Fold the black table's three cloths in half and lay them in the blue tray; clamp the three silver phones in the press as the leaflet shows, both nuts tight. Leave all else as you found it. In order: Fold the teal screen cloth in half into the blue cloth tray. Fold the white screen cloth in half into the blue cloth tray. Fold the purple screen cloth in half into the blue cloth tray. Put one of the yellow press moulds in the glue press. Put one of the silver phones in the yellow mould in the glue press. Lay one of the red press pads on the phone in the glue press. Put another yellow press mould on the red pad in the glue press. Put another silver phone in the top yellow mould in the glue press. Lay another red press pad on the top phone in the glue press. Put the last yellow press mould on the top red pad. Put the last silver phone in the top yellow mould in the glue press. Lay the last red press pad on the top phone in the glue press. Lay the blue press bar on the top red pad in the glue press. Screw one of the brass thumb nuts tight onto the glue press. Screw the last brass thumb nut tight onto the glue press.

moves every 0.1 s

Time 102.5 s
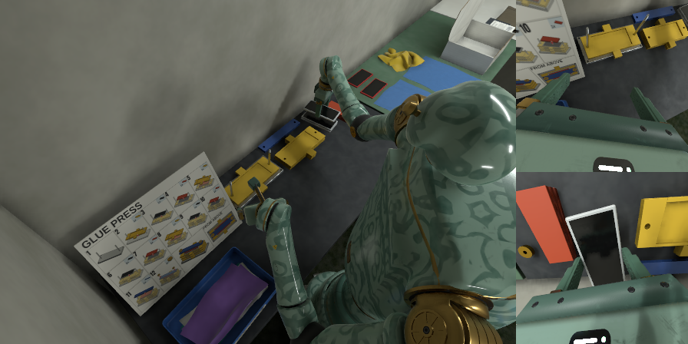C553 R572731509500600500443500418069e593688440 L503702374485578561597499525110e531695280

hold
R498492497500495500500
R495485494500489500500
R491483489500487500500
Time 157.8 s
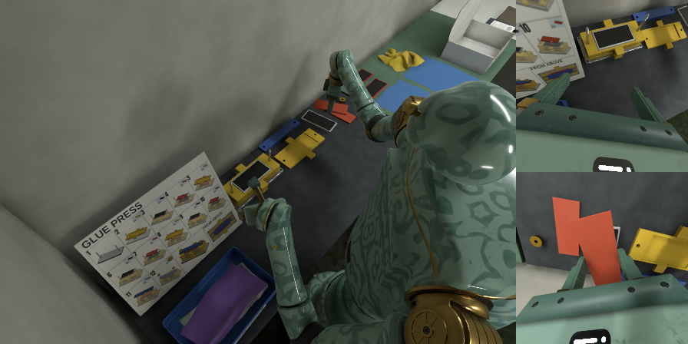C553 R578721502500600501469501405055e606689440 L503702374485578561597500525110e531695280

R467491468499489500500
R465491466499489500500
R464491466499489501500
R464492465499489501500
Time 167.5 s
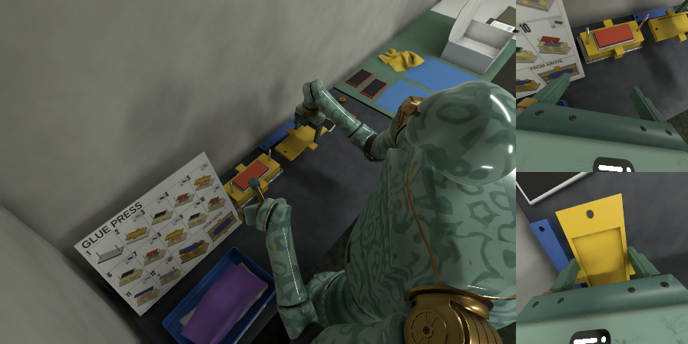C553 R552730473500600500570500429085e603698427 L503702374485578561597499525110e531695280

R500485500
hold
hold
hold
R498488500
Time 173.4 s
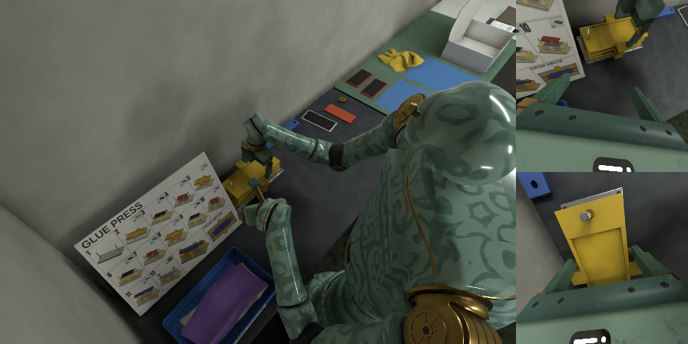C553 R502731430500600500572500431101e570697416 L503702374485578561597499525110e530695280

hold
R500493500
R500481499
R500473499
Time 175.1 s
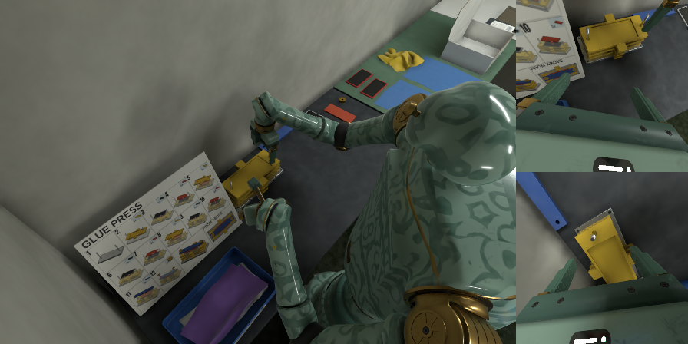C553 R509716438500600500549501413097e575689433 L503702374485578561597499525110e530695280

R525499525499513500500
R527500528499513500500
R528501530500513500496
R530501532501513500500
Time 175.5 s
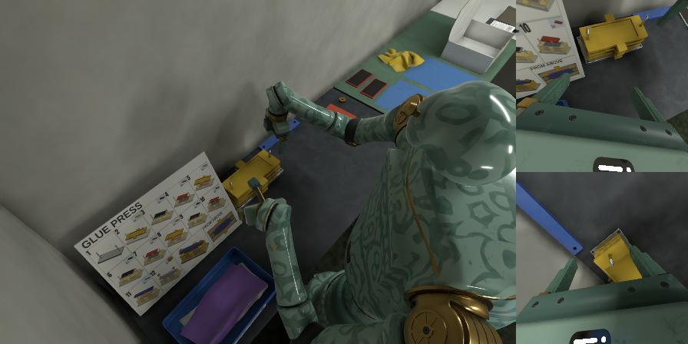C553 R521716450499600499531500405093e586690437 L503702374485578561597499525110e530695280

R532502534500513499500
R532504536500513499500
R532504537501513499500e521500502
R533505537501513500500e519500502
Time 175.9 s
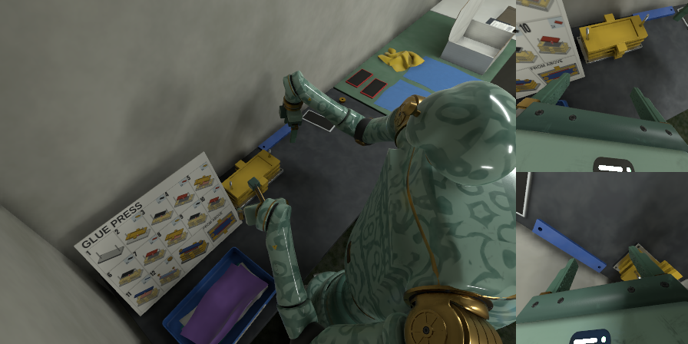C553 R535717466500600500511500401093e596690438 L503702374485578561597499525110e530695280

R533506537500513500497
R532508537500513499500
R531508536501513499500
R531509535501514499500
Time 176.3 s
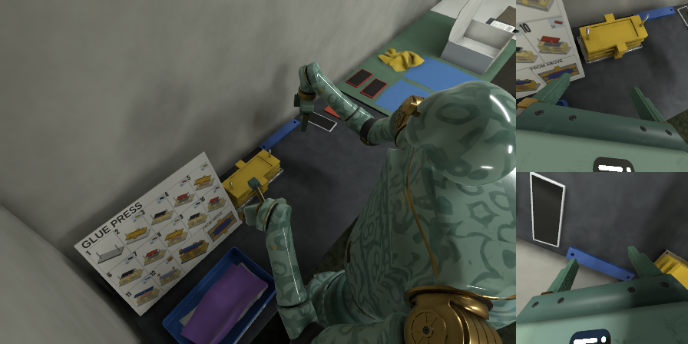C553 R550720482499600500490500400090e601691438 L503702374485578561597499525110e530695280

R530510534500513499497
R527511533500513500500e496499500
R525513531501513500500e493499500
R522514527501513499500e490500500
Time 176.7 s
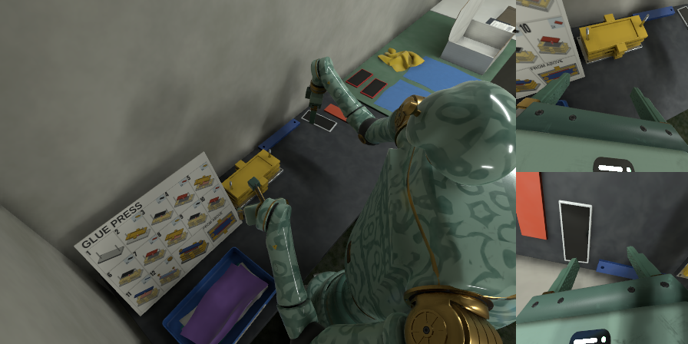C553 R562725497499600499470499405087e599691438 L503701374485578561597499525110e531695280

R519515523501513499500e488499500
R516516520501513499500
R513517516501513500496
R509519511501513500500
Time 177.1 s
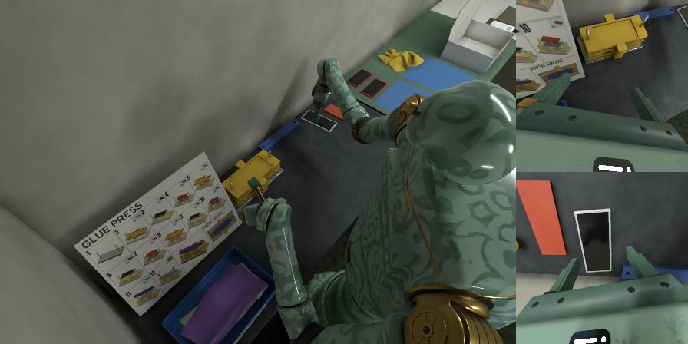C553 R570732506499600500451499413083e594690439 L503702374485578561597499525110e531695280

R505519506501512499500
R501512502501507499500
hold
R499500500500501500500
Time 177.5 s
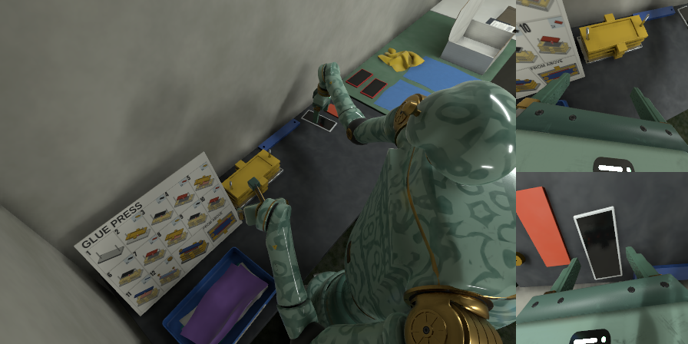C553 R572738508500600500442500419083e590690438 L503702374485578561597499525110e531695280

hold
hold
R500504500
R500509499
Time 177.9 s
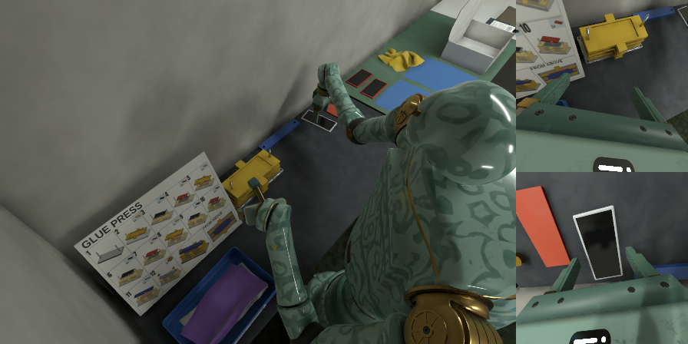C553 R572739508500600500441500419083e589690438 L503702374485578561597499525110e531695280

R500511499500501500500
R500512500
R500511500500501500500
R500509500
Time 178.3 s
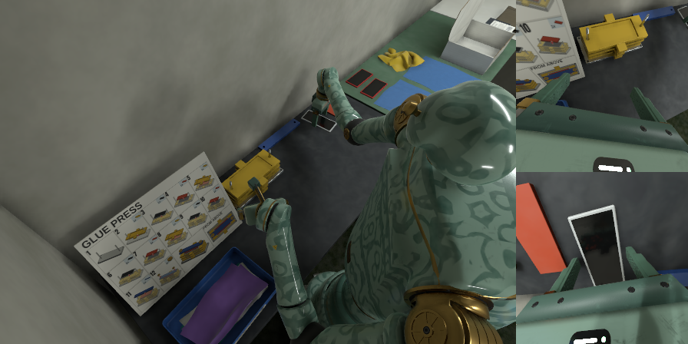C553 R571744508500600500440500420083e587690437 L503702374485578561597499525110e531695280

R500505500501501500500
hold
hold
R501500500500500500466
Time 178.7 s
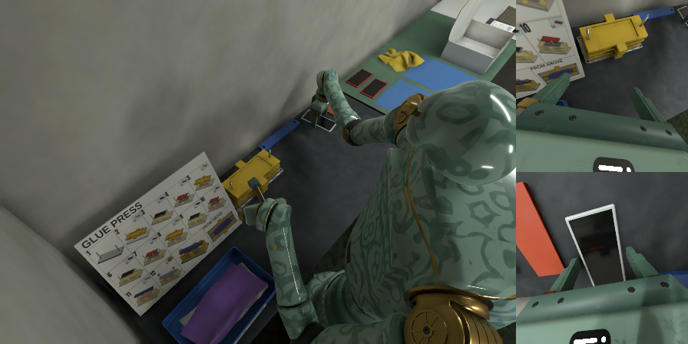C553 R571745508500600500439500421083e587690437 L503702374485578561597499525110e531695280

hold
hold
hold
hold
hold
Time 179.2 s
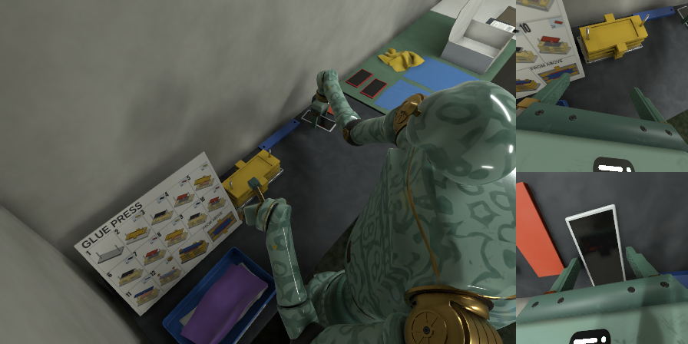C553 R571745508500600500439500421083e587690437 L503702374485578561597499525110e531695280

hold
hold
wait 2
R500491499
R500482499e508500502
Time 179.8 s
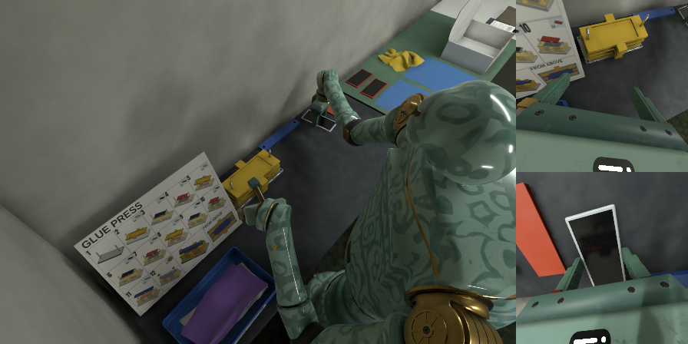C553 R571744508500600500439500421069e587690437 L503702374485578561597499525110e531695280

R500479500e510499504
R501480500
R501488499
R500495500
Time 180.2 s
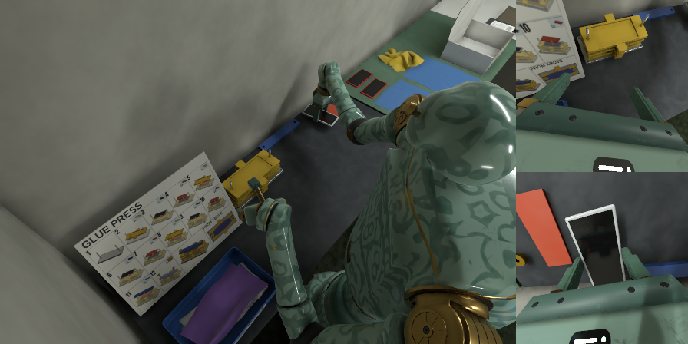C553 R572737508500600500439500421069e590690438 L503702374485578561597499525110e531695280

hold
hold
R498490497500494500500
R495480494500488500500
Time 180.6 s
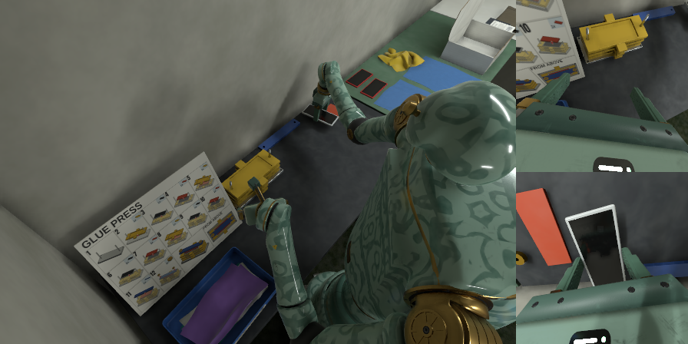C553 R571735507500600500442500418069e591690438 L503702374485578561597499525110e530695280

R492478489500487500500
R488480484499487500500
R483481479499487500500
R480483475500486500500
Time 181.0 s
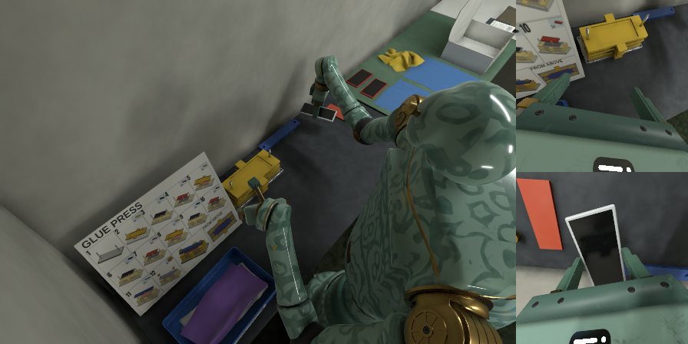C553 R566726501500600500460501408069e596691438 L503702374485578561597499525110e531695280

R477484471500486501500e514500500
R474485468499487501500e511498503
R471487465499486500500e506498503
R469489463499486500500e502498503
